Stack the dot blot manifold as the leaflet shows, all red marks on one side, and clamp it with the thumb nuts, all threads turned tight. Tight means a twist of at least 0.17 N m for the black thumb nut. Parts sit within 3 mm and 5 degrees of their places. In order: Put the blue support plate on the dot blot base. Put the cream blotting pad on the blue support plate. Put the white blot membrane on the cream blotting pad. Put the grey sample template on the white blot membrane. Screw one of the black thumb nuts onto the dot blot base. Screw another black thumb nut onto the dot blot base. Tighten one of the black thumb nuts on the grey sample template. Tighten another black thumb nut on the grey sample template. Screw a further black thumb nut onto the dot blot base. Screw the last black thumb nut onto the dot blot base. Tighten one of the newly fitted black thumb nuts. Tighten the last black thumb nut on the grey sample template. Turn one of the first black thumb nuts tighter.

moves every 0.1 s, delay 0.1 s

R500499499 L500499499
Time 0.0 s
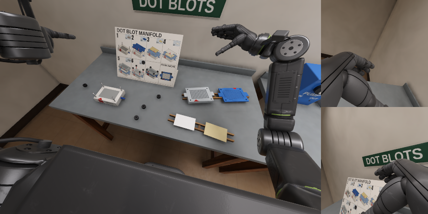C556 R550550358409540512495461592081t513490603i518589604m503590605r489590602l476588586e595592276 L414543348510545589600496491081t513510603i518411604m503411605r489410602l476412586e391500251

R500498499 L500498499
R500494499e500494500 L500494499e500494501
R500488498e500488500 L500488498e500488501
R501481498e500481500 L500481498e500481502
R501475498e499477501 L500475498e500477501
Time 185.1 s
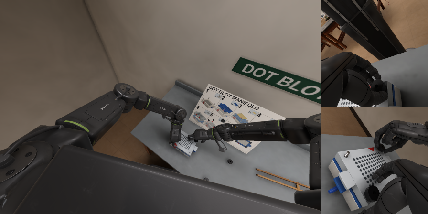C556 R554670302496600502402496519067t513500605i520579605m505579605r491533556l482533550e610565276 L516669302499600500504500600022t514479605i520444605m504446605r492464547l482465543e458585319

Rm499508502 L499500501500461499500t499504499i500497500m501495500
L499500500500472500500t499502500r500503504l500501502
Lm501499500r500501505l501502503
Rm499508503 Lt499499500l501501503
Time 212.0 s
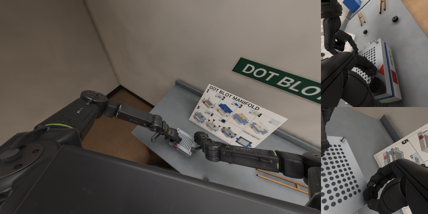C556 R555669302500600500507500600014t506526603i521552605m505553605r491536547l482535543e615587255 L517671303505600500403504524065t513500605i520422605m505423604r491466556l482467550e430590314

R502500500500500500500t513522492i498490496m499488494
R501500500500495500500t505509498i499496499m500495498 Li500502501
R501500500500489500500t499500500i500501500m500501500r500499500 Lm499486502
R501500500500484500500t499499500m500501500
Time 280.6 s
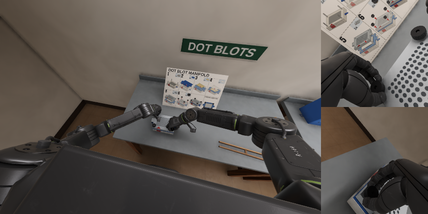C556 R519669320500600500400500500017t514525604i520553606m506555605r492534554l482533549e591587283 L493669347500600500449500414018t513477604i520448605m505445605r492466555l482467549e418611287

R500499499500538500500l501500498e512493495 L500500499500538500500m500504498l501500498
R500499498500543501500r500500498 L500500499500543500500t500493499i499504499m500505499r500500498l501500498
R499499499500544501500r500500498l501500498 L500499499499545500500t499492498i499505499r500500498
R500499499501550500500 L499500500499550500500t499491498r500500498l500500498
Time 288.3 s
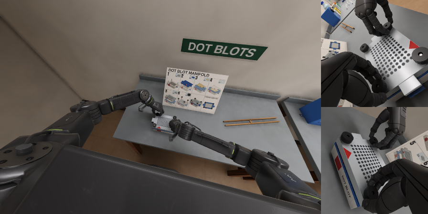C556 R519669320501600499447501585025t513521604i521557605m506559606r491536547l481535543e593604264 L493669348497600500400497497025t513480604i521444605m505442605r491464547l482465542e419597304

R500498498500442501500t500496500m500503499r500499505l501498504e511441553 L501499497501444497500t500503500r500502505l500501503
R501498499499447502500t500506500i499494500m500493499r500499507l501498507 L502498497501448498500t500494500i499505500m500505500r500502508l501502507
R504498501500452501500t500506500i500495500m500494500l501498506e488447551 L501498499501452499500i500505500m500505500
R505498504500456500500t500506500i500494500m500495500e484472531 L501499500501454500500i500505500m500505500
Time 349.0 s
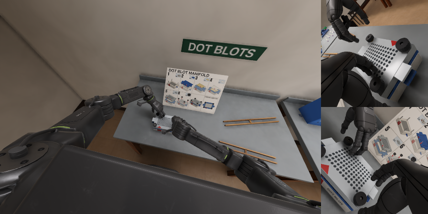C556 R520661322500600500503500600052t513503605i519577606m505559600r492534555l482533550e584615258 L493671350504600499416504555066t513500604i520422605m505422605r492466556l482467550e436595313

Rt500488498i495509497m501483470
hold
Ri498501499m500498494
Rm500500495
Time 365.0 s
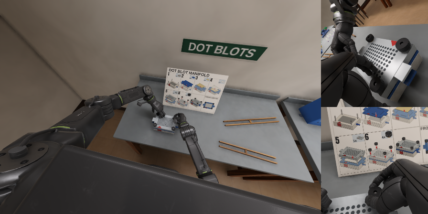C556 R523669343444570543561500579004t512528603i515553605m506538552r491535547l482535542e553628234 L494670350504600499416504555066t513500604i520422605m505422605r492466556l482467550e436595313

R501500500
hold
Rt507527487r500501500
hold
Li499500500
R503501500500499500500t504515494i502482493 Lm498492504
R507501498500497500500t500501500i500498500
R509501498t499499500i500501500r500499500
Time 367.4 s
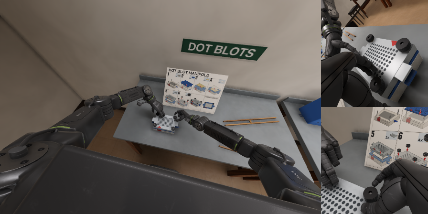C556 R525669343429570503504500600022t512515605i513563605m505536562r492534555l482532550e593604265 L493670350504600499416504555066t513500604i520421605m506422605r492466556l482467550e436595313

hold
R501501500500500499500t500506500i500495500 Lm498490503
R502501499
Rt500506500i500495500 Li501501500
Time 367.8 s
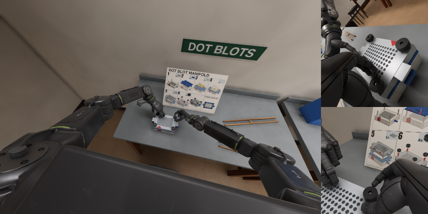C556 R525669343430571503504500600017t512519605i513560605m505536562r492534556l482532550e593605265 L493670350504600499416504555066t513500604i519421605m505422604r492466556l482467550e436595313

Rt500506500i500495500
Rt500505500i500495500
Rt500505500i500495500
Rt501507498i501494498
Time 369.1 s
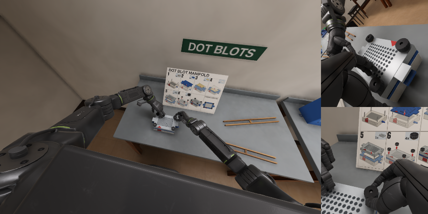C556 R525669342432571519527500596007t509527604i513555605m506537556r492534551l482533545e580620246 L493670350504600498416504555066t513500604i520421606m505422605r492466556l482467550e436595313

hold
Li500501499
Ri505468483m500501499r500501498l500501499
R502501502500501500500
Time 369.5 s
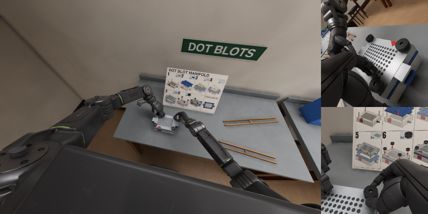C556 R525669342433571521531500595007t510527604i514555605m506537554r492534549l482534544e579621245 L493670350504600498416504555066t513500604i520422606m505422605r492466556l482467550e436595313

R502501502497506502500
R502501501493511503500t509530486m500500499r500501499l500501499 Li500499500m499490503
R502501501490515504500
R502501501488517504500 Lm500490503
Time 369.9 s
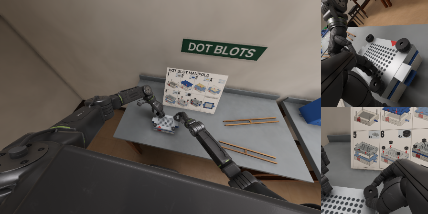C556 R525669343433571523537505593007t509527604i514555605m506538553r492535547l482535543e575623243 L493670350504600499416504555066t513500604i520422605m505422605r492466556l482467550e436595313

R503501501488518504500
R503501500489517504500t513530486i505469484r499501500e480506496
R503501500492512503500
hold
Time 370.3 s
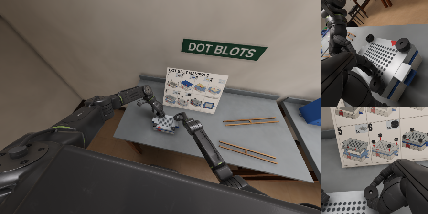C556 R525669342434571526553519582007t506527603i514555605m506537552r492536547l482535542e568625242 L494670350504600499416504554066t513500604i520421605m505421605r492466556l482467550e437595313

Rt516530485
hold
Lm499491503
hold
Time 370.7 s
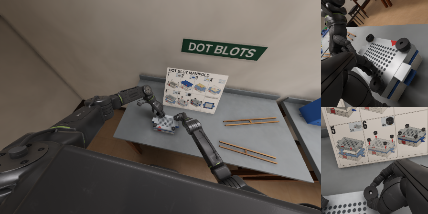C556 R525669342434571526556522580007t507527603i514555605m506537552r491536547l482535542e567625242 L494670350504600499416504554066t513500604i520421605m505421605r492466556l482467550e436595313

R503502499499505500500t517531484e499500499
R503502499498509501500e498500499
R503501499497512501500e498500499 Lm499492503
R503501499497512501500e498501500
Rt518532484
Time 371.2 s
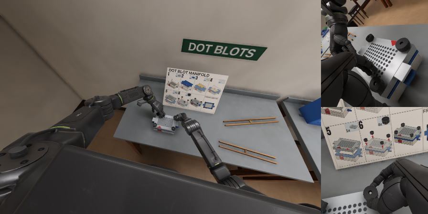C556 R525669342436571531562523575007t507526603i514554605m506537552r491536547l482535542e567625242 L494670350504600499416504554066t513500604i520421605m505421605r492466556l482467550e437595313

R503501499498505501500
hold
hold
hold
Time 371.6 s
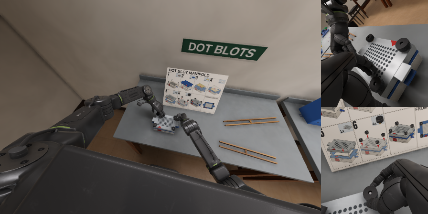C556 R525669342438571534566525571007t507526604i514554605m506537552r491536547l482535542e566625241 L494670350504600499416504555066t513500604i520421605m505421605r492466556l482467550e436595313

R501500500500500500500
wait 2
R502501500
R501500500500500500500 Lm499492503
hold
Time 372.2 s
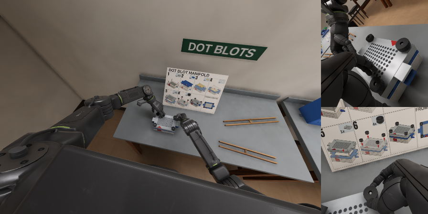C556 R525669342438571534566524571007t507526604i514554605m506537552r491536547l482535542e566625242 L493670350504600499416504555066t513500604i520421605m505421605r492466556l482467550e436595313

hold
hold
R503501500498497501500t512524491i502477491
R504501500498493501500t505507498i500493498
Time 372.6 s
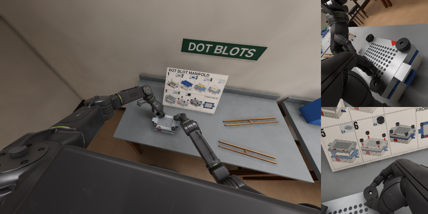C556 R525669342437571533565524572007t507526604i516554605m506537552r491536547l482535542e567625242 L493670350504600499416504555066t513500604i520421605m505422605r492466556l482467550e436595313

R505501501t500499500i499501500
R503500502500496500500t499498500i496502500
Rt500498500i499502500
Rt500499500i499502500
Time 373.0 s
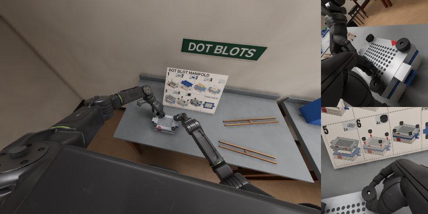C556 R526669342435571528560525576012t507523604i516557606m506537552r491536547l482535542e570624243 L493670350504600499416504555066t513500604i520421605m505422605r492466556l482467550e436595313

Rt501493500i499506500m500500502r500500501l500500501
Rt503491500i498507500m500500505l500499503
Rt504493500i498505499m500499507r500498505l501498505
Ri498501499m500499506r500499503l500499503
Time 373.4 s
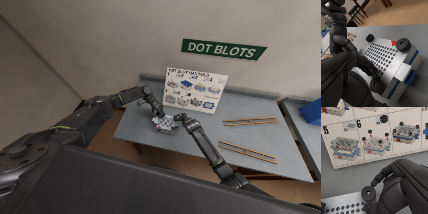C556 R526669342436571528560524576022t510516604i514563606m506537557r491535549l482534545e570624243 L493670350504600499416504555066t513500604i520421605m505422605r492466556l482467550e436595313

R501501501500499500500t502500501i499500500m500500505r501497504l501498503 L500513498
R501501501501496500500r500499503l501499502 L500503498m498492503
R501500501502492498500t501501500l501499502 L500492498t500497500i500504500m499500503
R500500501504488498500 L501485498t500495500i500506500m500504501
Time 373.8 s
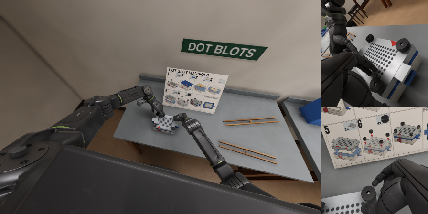C556 R526669342435571526558524578022t512515605i513563606m506537562r492533554l482532548e571624243 L493669349502600499416503555066t513500604i520422605m504420607r492466556l482467550e434594312

R500499500506484497500r500500502l500500501 L501479498501499503500t500495500i500506500m501501498
R500499499507482497500 L501475497501496501500t500495500i500506500m501500498
R500499499508480497500 L501477497500492499500t500495500i500506500m500503499
R500500500507480498500l500501501 L504484497500488498500t500495500i500505500m500505500
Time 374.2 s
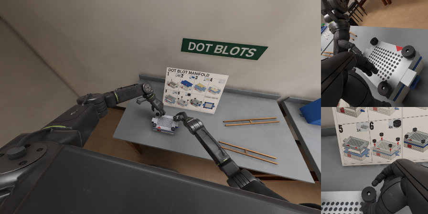C556 R525669342433572519541515590022t512516604i513563606m506537562r492533555l482532549e578620246 L493662348500600500414500551055t513494604i520430605m505423605r492466556l482467550e428591312

R500500501507480499500r500501500 L507492498499485498500t500496500i500505500
R500500501507481500500 L511498497499483498500t500496500i500505500m500505500
R500500501507481500500 L513500496499483497500t500496500i500505500m500505500
R501500500507483500500 L514500495499483497500t500496500i500505500m500505500e494502497
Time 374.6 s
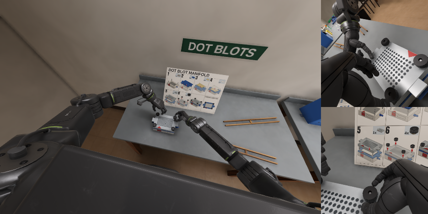C556 R524669342430571509519507598022t512516604i513563606m506537562r492534555l482533550e587614253 L496660348503600499406503534043t513489604i520436605m505430605r492466556l482467550e424592310

R502500500506486500500e520471531 L515500494499483497500t500496500i500505500m500505500
R501500499504490501500 L516500494498483497500t500496500i500504500m500505500
R501499500503493501500 L517500495498483497500t500496500i500504500m500505500
L517501495498483497500t500496500i500504500m500505500
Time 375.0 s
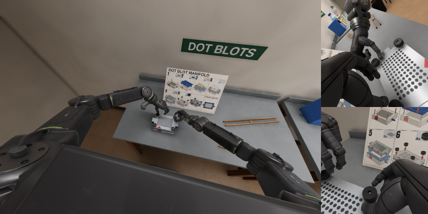C556 R525670342429571503506501600022t512516604i513563606m506537562r492534555l482533550e593606262 L502660346506600498401507514033t513484605i520442605m505436605r492466556l482467550e423592309

R500499499501498500500 L517501495498483497500t500496500i500504500m500505500
L517501494498484497500t500496500i500504500m500505500
L516502494498484497500t500496500i500504500m500505500
L515504495498483497500t500496500i500504500m500505500
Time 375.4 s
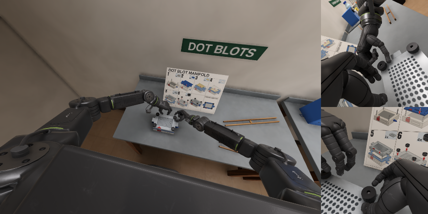C556 R525670342429570503504500600022t512516604i513563606m506537562r492534555l482533550e593604264 L508661345510599497401510494023t513480605i520447605m505442605r492466556l482467550e423594308

L513506496498483498500t500495500i500505500m500505500
L510507496498485498500t500495500i500505500m500505500
L507508497499488498500t500495500i500505500m500505500
L504510498t500495500i500505500m500505500
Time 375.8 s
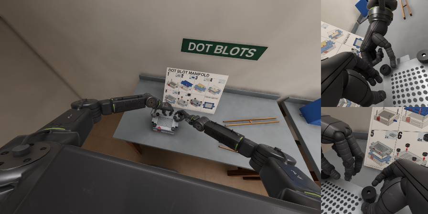C556 R525670342429570503504500600022t512516604i513563606m506537562r492534555l482533550e593604264 L512663344513599497404512476012t513474605i520452605m505448606r492466556l482467550e424595307

L501511498500496500500t499495500i500505500m500505500
L500508499t499495500i500505500m500506500
L500504499t500495500m500506500
Lt500495500m500506500
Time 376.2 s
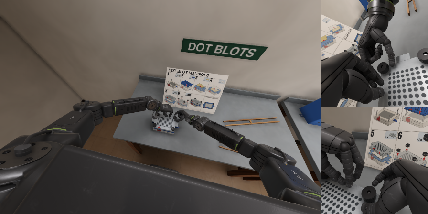C556 R525670342429570503504500600022t512516604i513563606m506537562r492534555l482533550e593604264 L512667344513599497405512473000t512469605i520457606m505454606r492466556l482467550e425597306

Lt500495500
Lt500495498i499503499m500503498
Lt501487495i498506497m500506496r500500498l500500499
Lm500506497l501500498
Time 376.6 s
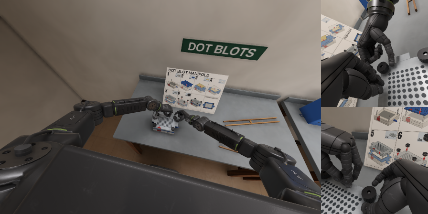C556 R525670342429570503504500600022t512516604i513563606m506537562r492534555l482533550e593604264 L512667344513599497405512473000t512465604i520459605m505458605r492466555l482467550e425597306

R499499498 L500499498t501494498i499503499m500503499r500500497
R499498497 L500498497t501497499i500502500m500502500l501500498
Lr500500498l500500498
Lt500496499r500500498
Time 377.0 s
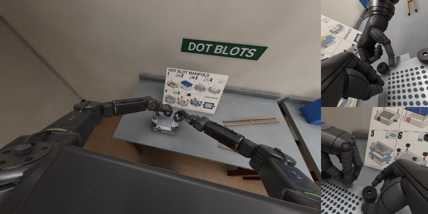C556 R525669342429571503504500600022t512516604i513563606m506537562r492534555l482533550e593604263 L512666343513599497405512473000t513465604i520459605m506458605r492466552l483467547e424597306

R499499498 L500499498t500496499m499502499r500499498l500499499
hold
Lt500496499i499501500r500499500
Lm500501499l500500501
Lr500500501
hold
Lm500502499
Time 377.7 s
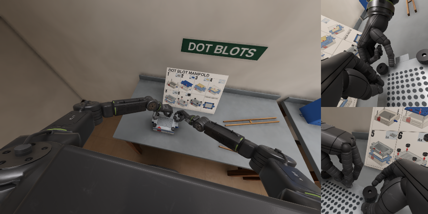C556 R525669342429570503504500600022t512516604i513563606m506537562r492534555l482533550e593605263 L512666343513599497405512473000t512465605i520458605m505458605r492466552l482466547e424597306

L500506500500500499500
L500515501
L500518500
L500516500
L499513499t500495498i499503499
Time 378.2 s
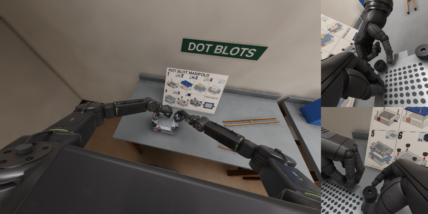C556 R525669342429570503504500600022t512516604i513563606m506537562r492534555l482533550e593605263 L513670344514599497405513473000t513464604i520458606m505458605r492466552l482466547e426599306

L499514498t501485493i498509496m499507496
L500514499t503475487i496514493m498513493r500500498l500500498
Lt503474486i495515493m498513493
Li495513494
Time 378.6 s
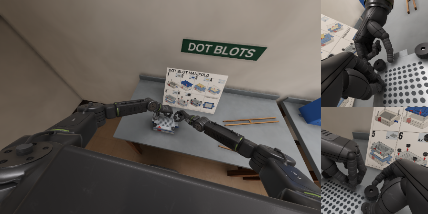C556 R525669342429570503504500600022t512516604i513563606m506537562r492534555l482533550e593605265 L513670345515599497405513473000t513461603i520460605m505459603r492466551l482466546e427599307

Lr500500498l500499498
Lt503478488i495511494m498511494
Ri500498500 Lt502480489i496510495m498510495
R501501502t501504501i500494500 L499514498t502481490r499499499
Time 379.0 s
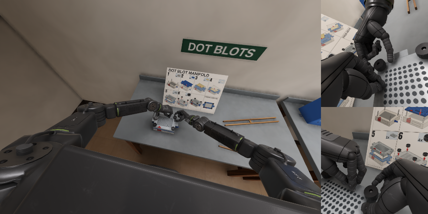C556 R525669343429571503504500600022t512516604i513563606m506537562r492534555l482533550e593604265 L513670345515599497405513473000t513461603i520460605m506459603r492466549l482465544e427599307

R501501503 L499515498t503476487i495512494m498512494
R501501504t500504500i500494500 Li498515493
Rt500506500i500494500 Lr500499499l500499499
Rt500506500i500498500
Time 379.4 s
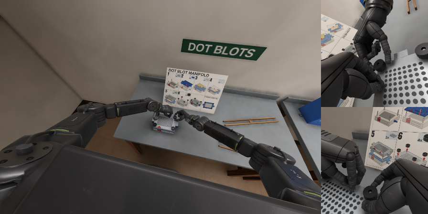C556 R525669343429571503504500600014t513521605i513557606m506537562r492534555l482533550e593604266 L513670346515599497405514473000t513461603i519459605m505459603r491465548l482465543e428600307

Rt500505500
Rt500508498i501489497
R500501502499500500500t502520493i504476492m500500498r500500498l500500498
R499501501498504500500t503531486i506467484m500500497
R499501500496510500500t504532485i506467483r500500497l501500498
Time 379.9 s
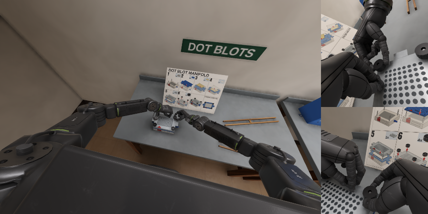C556 R525669343429571503505501600009t513524605i515554606m506537560r492534554l482533549e593605265 L513670345515599497405514473000t513461603i519459605m505459603r491464547l481464543e428599307

R501500500494516500500t504532484i504467482m500500497l501500498
R503501500493519500500t505531485r500500498
R504501500493521501500m500500497r500500498l500500498
R504502500493521501500t508530486r500500498l500500498
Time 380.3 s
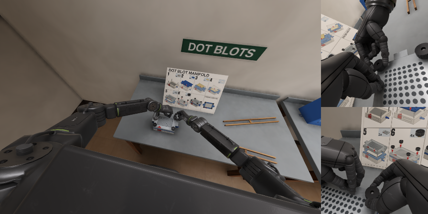C556 R524669343430571511523508597008t509526604i514554606m506537557r492534552l482533547e585616254 L513670345515599497405514473000t513460603i519459605m505459603r491464547l481464543e428599307

R504502500493521501500
R505502499493521501500t510530486m500500498r500500498l500500498
R503502499493521502500
R502502499493520502500
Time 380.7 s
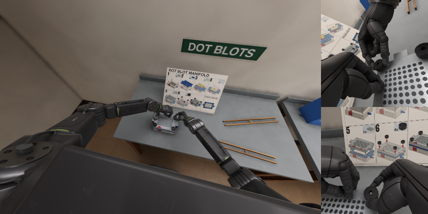C556 R525669343433571522545516588008t508525604i514554606m506537555r492534549l482533544e575622246 L513670346515599497405514473000t513460603i519459605m505459603r491464547l481464543e428600307

R502502499494516502500t512531486m500501498r500501498l500501499
hold
hold
Rt514531486r500501499l500501499
